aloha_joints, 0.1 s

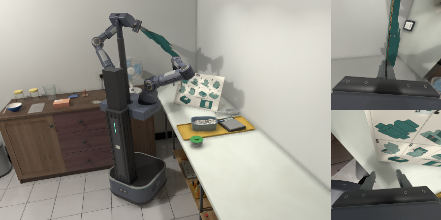R joints 90 47 112 127 -61 88 33, 311 -300 191, 9 2 -100, 17 -99 0, 60. L joints 56 15 104 73 -35 59 -88, 489 116 617, 74 -49 -45, -38 25 -89, 2. Torso joints 578. Base. Camera -1539 -1283 935, 77 47 -43, 50 -86 -4
[0.975, 0.258, 1.816, 1.282, -0.606, 1.038, -1.530, 0.02, 1.570, 0.824, 1.961, 2.218, -1.072, 1.542, 0.570, 0.55, 0.578, 0.000, 0.000, 0.000]

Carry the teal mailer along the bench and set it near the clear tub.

[1.113, 0.192, 1.978, 1.233, -0.640, 1.112, -1.445, 0.00, 1.569, 0.824, 1.960, 2.218, -1.073, 1.542, 0.570, 0.55, 0.578, 0.000, 0.000, 0.000]
